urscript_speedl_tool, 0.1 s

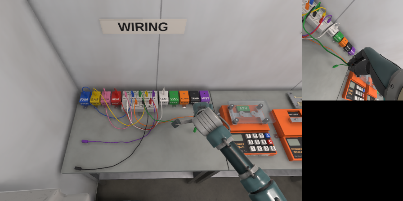R 222 692 351, 28 96 1, 0 0 100, 0, tips 17 41 125, 25 50 126, 6 44 124, -10 43 56, -22 42 51. Base. Camera 910, 1 84 54, 100 -1 0

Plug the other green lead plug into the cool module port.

speedl(in_tool([-0.023, -0.024, 0.077, 0.15, -0.07, 0.39]), a=5)
rq_move(255)
set_thumb([0.000, 0.000, 0.000])
set_index([0.000, 0.000, 0.000])
set_middle([0.000, 0.000, 0.000])
set_ring([0.000, 0.000, 0.000])
set_little([0.000, 0.000, 0.000])
set_base([0.000, 0.000, 0.00])
